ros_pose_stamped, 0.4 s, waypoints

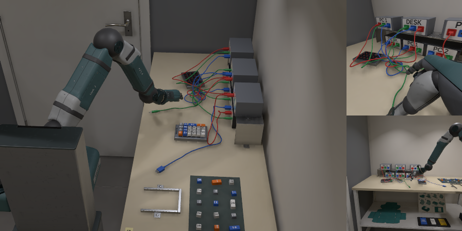R 603 -318 78, 64 17 -75, 26 -97 1, 70, tips 15 -11 123, 15 105 124, 6 44 75. Base. Camera -987 -426 1184, 80 5 -60, 6 -100 0
pose: {position: {x: 0.6026, y: -0.3177, z: 0.0779}, orientation: {x: -0.926, y: -0.125, z: -0.353, w: 0.042}}
gripper: {position: 0.0699}
thumb: {thumb_x: 0.0148, thumb_y: -0.0107, thumb_z: 0.1234}
index: {index_x: 0.0147, index_y: 0.1045, index_z: 0.1238}
middle: {middle_x: 0.0059, middle_y: 0.0437, middle_z: 0.0746}
base: {forward: 0.0000, left: 0.0000, turn_left: 0.000}

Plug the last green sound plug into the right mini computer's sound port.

pose: {position: {x: 0.6025, y: -0.3158, z: 0.0774}, orientation: {x: -0.929, y: -0.153, z: -0.336, w: 0.031}}
gripper: {position: 0.0619}
thumb: {thumb_x: 0.0148, thumb_y: -0.0046, thumb_z: 0.1240}
index: {index_x: 0.0145, index_y: 0.0920, index_z: 0.1230}
middle: {middle_x: 0.0059, middle_y: 0.0436, middle_z: 0.0746}
